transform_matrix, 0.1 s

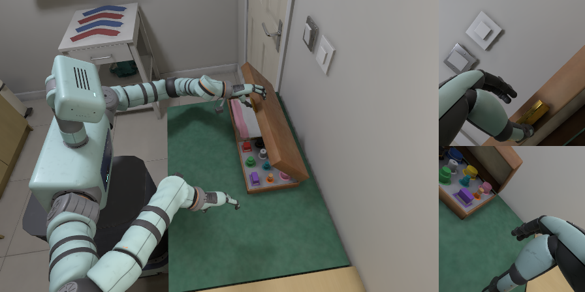R 507 -219 153, 9 0 -100, 100 0 9, 81, tips 13 -11 103, 18 88 105, 3 90 105. L 705 152 221, 59 -1 -81, -81 1 -59, 46, tips 13 -9 104, 18 -68 105, 4 -68 105. Base. Camera 512 -532 883, 3 60 -80, 99 -14 -7
right matrix: 0.005 0.996 0.089 0.507 1.000 -0.005 0.000 -0.219 0.000 0.089 -0.996 0.153; gripper: 0.081; thumb: 0.013 -0.011 0.103; index: 0.018 0.088 0.105; middle: 0.003 0.090 0.105
left matrix: -0.009 -0.806 0.592 0.705 -1.000 0.008 -0.005 0.152 0.000 -0.592 -0.806 0.221; gripper: 0.046; thumb: 0.013 -0.009 0.104; index: 0.018 -0.068 0.105; middle: 0.004 -0.068 0.105
base: 0.000 0.000 0.000

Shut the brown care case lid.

right thumb: 0.013 -0.010 0.103; index: 0.018 0.089 0.105
left matrix: -0.009 -0.781 0.624 0.700 -1.000 0.004 -0.009 0.152 0.005 -0.624 -0.781 0.218; gripper: 0.074; thumb: 0.013 0.005 0.105; index: 0.018 -0.083 0.105; middle: 0.004 -0.083 0.105
